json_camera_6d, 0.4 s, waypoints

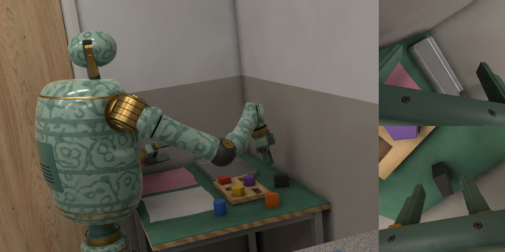R 305 144 1742, 34 91 22, 21 -31 93, 52. L -89 112 2057, 89 -16 42, 25 -59 -77, 110. Base. Camera 656, -12 -97 -22
{"right": {"position": [0.305, 0.144, 1.742], "rotation": [-0.916, 0.269, 0.297, 0.211, -0.306, 0.928], "gripper": 0.052}, "left": {"position": [-0.089, 0.112, 2.057], "rotation": [-0.373, -0.789, 0.489, 0.251, -0.593, -0.765], "gripper": 0.110}, "base": [0.000, 0.000, 0.000]}

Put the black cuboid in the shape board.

{"right": {"position": [0.326, 0.144, 1.735], "rotation": [-0.922, 0.343, 0.179, 0.097, -0.243, 0.965], "gripper": 0.052}, "left": {"position": [-0.089, 0.112, 2.057], "rotation": [-0.372, -0.789, 0.488, 0.251, -0.592, -0.766], "gripper": 0.110}, "base": [0.000, 0.000, 0.000]}
